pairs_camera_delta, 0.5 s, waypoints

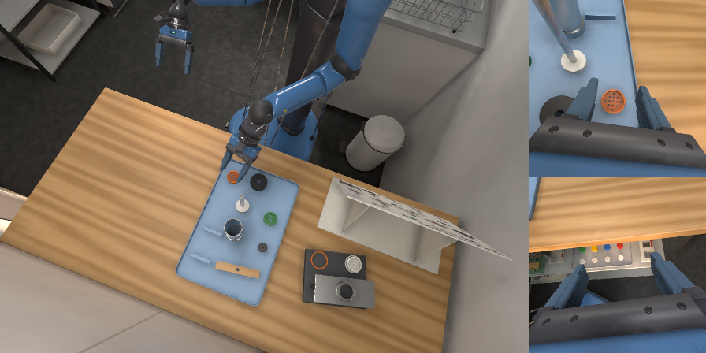R -323 -389 955, -23 87 44, -96 -27 4, 94. L -108 -14 891, -44 77 47, -82 -55 14, 58. Base. Camera 1761, 6 -32 -95

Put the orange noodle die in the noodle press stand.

R: position x=+0 y=+0 z=+0 | L: position x=+0 y=+11 z=+32 rotation rx=+0.2 ry=+0.2 rz=-0.1 grip=+10 | base forward=+0 left=+0 turn_left=+0.0
